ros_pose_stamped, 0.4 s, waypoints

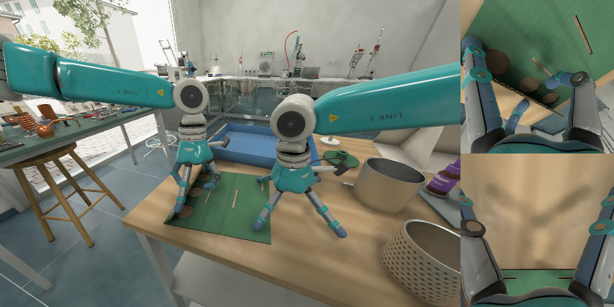R 438 -61 0, 1 -16 -99, -73 67 -12, 126, tips 0 -105 99, 104 0 100, 0 105 99, -105 0 100. L 426 168 20, -21 -5 -98, 6 -100 4, 38, tips 0 25 111, 94 0 111, 0 -26 110, -93 0 112. Base. Head 13 30. Camera 163 21 288, 84 20 -50, 23 -97 0
right_pose: {position: {x: 0.4381, y: -0.0606, z: 0.0002}, orientation: {x: 0.396, y: -0.915, z: 0.076, w: 0.029}}
right_gripper: {position: 0.1261}
right_thumb: {thumb_x: 0.0000, thumb_y: -0.1050, thumb_z: 0.0989}
right_index: {index_x: 0.1039, index_y: 0.0000, index_z: 0.1004}
right_middle: {middle_x: 0.0000, middle_y: 0.1047, middle_z: 0.0994}
right_ring: {ring_x: -0.1045, ring_y: 0.0000, ring_z: 0.0996}
left_pose: {position: {x: 0.4261, y: 0.1678, z: 0.0204}, orientation: {x: 0.994, y: 0.028, z: -0.107, w: 0.024}}
left_gripper: {position: 0.0377}
left_thumb: {thumb_x: 0.0000, thumb_y: 0.0249, thumb_z: 0.1109}
left_index: {index_x: 0.0939, index_y: 0.0000, index_z: 0.1106}
left_middle: {middle_x: 0.0000, middle_y: -0.0262, middle_z: 0.1100}
left_ring: {ring_x: -0.0927, ring_y: 0.0000, ring_z: 0.1116}
base: {forward: 0.0000, left: 0.0000, turn_left: 0.000}
head: {pan: 0.230, tilt: 0.525}

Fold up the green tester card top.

right_pose: {position: {x: 0.4361, y: -0.0611, z: -0.0081}, orientation: {x: 0.394, y: -0.914, z: 0.089, w: 0.038}}
right_thumb: {thumb_x: 0.0000, thumb_y: -0.1050, thumb_z: 0.0987}
right_index: {index_x: 0.1051, index_y: 0.0000, index_z: 0.0992}
right_middle: {middle_x: 0.0000, middle_y: 0.1067, middle_z: 0.0973}
right_ring: {ring_x: -0.1063, ring_y: 0.0000, ring_z: 0.0969}
left_pose: {position: {x: 0.4237, y: 0.1543, z: 0.0084}, orientation: {x: 0.998, y: 0.014, z: -0.033, w: 0.056}}
left_gripper: {position: 0.0234}
left_thumb: {thumb_x: 0.0000, thumb_y: 0.0248, thumb_z: 0.1109}
left_index: {index_x: 0.0844, index_y: 0.0000, index_z: 0.1177}
left_middle: {middle_x: 0.0000, middle_y: -0.0120, middle_z: 0.1052}
left_ring: {ring_x: -0.0955, ring_y: 0.0000, ring_z: 0.1090}
base: {forward: 0.0001, left: 0.0000, turn_left: 0.000}
